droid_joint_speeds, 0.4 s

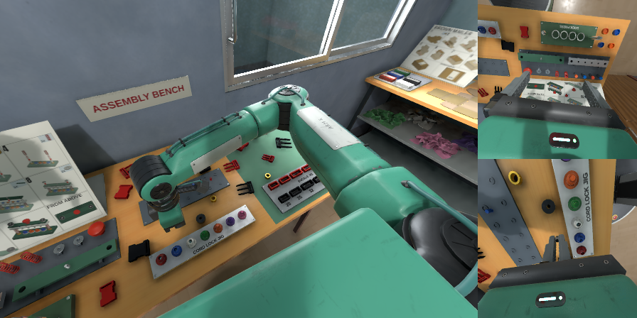R joints 85 15 -95 118 82 -87 13, 396 32 69, 0 0 -100, -100 -2 0, 7. L joints 101 82 -74 127 -71 111 -132, 386 401 286, -1 0 -100, 0 100 0, 110. Torso joints 560. Base. Camera 126 -31 570, 61 -29 -74, -42 -91 0

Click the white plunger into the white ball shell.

[-0.04, 0.01, -0.05, 0.29, -0.08, -0.01, 0.09, 1.00, 0.00, 0.00, 0.00, 0.00, 0.00, 0.00, 0.00, 0.00, 0.000, 0.000, 0.000, 0.000]
